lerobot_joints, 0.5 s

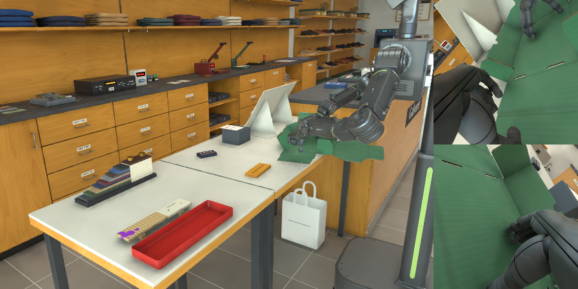R joints 47 42 -85 102 36 -36 25, 452 -70 813, 4 3 -100, 65 76 5, 81, tips 13 -10 104, 18 89 104, 3 80 105, -11 90 102, -24 88 86. L joints -3 54 -27 114 59 -34 -18, 416 201 851, 16 -15 -98, -69 69 -22, 28, tips 13 -11 90, 13 -68 91, 6 -37 63, -8 -34 55, -18 -33 50. Torso joints 791. Base. Camera -145 1663 1372, 54 -78 -31, -83 -56 -3
{"right_j1.pos": 46.9, "right_j2.pos": 41.8, "right_j3.pos": -85.3, "right_j4.pos": 101.8, "right_j5.pos": 35.8, "right_j6.pos": -36.4, "right_j7.pos": 24.9, "right_grip.pos": 100, "right_thumb_x.pos": 12.8, "right_thumb_y.pos": -9.6, "right_thumb_z.pos": 103.5, "right_index_x.pos": 17.8, "right_index_y.pos": 89.3, "right_index_z.pos": 103.9, "right_middle_x.pos": 3.3, "right_middle_y.pos": 79.6, "right_middle_z.pos": 105.4, "right_ring_x.pos": -10.6, "right_ring_y.pos": 89.8, "right_ring_z.pos": 102.2, "right_little_x.pos": -23.7, "right_little_y.pos": 87.9, "right_little_z.pos": 85.7, "left_j1.pos": -2.8, "left_j2.pos": 54.3, "left_j3.pos": -26.6, "left_j4.pos": 114.1, "left_j5.pos": 58.7, "left_j6.pos": -33.9, "left_j7.pos": -17.6, "left_grip.pos": 35, "left_thumb_x.pos": 13.0, "left_thumb_y.pos": -11.3, "left_thumb_z.pos": 90.4, "left_index_x.pos": 13.3, "left_index_y.pos": -67.5, "left_index_z.pos": 91.1, "left_middle_x.pos": 5.6, "left_middle_y.pos": -36.8, "left_middle_z.pos": 62.7, "left_ring_x.pos": -8.2, "left_ring_y.pos": -33.9, "left_ring_z.pos": 55.3, "left_little_x.pos": -18.0, "left_little_y.pos": -33.0, "left_little_z.pos": 50.1, "t1.pos": 790.6, "forward.pos": 0.0, "left.pos": 0.0, "turn_left.pos": 0.0}

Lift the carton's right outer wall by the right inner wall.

{"right_j1.pos": 46.0, "right_j2.pos": 40.8, "right_j3.pos": -85.7, "right_j4.pos": 99.5, "right_j5.pos": 35.8, "right_j6.pos": -35.5, "right_j7.pos": 24.9, "right_grip.pos": 80, "right_thumb_x.pos": 20.3, "right_thumb_y.pos": 13.8, "right_thumb_z.pos": 107.0, "right_index_x.pos": 17.8, "right_index_y.pos": 89.9, "right_index_z.pos": 103.8, "right_middle_x.pos": 2.2, "right_middle_y.pos": 80.2, "right_middle_z.pos": 108.0, "right_ring_x.pos": -10.6, "right_ring_y.pos": 89.5, "right_ring_z.pos": 102.5, "right_little_x.pos": -23.2, "right_little_y.pos": 87.5, "right_little_z.pos": 85.6, "left_j1.pos": -1.0, "left_j2.pos": 58.2, "left_j3.pos": -29.9, "left_j4.pos": 103.9, "left_j5.pos": 77.1, "left_j6.pos": -26.7, "left_j7.pos": -35.2, "left_grip.pos": 35, "left_thumb_x.pos": 12.9, "left_thumb_y.pos": -11.2, "left_thumb_z.pos": 90.4, "left_index_x.pos": 13.3, "left_index_y.pos": -68.0, "left_index_z.pos": 91.4, "left_middle_x.pos": 5.6, "left_middle_y.pos": -36.8, "left_middle_z.pos": 62.8, "left_ring_x.pos": -8.2, "left_ring_y.pos": -33.6, "left_ring_z.pos": 55.3, "left_little_x.pos": -17.7, "left_little_y.pos": -32.5, "left_little_z.pos": 50.0, "t1.pos": 789.3, "forward.pos": 0.0, "left.pos": -0.2, "turn_left.pos": 0.0}
